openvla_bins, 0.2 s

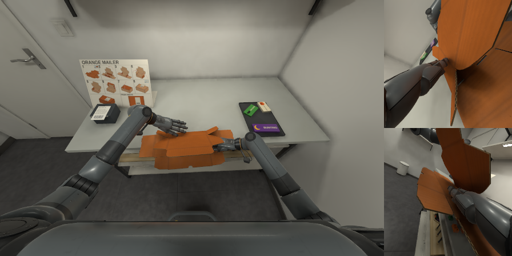R 130 140 742, -40 56 72, -86 -50 -9, 28, tips 58 103 74, 33 143 96, 6 153 102, -22 145 96. L -137 24 756, 6 45 89, -100 6 4, 29, tips 59 -103 74, 33 -143 96, 6 -153 101, -22 -144 97. Base. Head 0 52. Camera 1444, 0 -62 -79

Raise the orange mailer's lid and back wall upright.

128 128 128 128 128 128 34 128 128 128 128 128 128 128 128 128 128 128 128 128 127 126 128 128 128 71 128 128 128 128 128 128 128 128 128 128 128 128 128 128 128 128 128
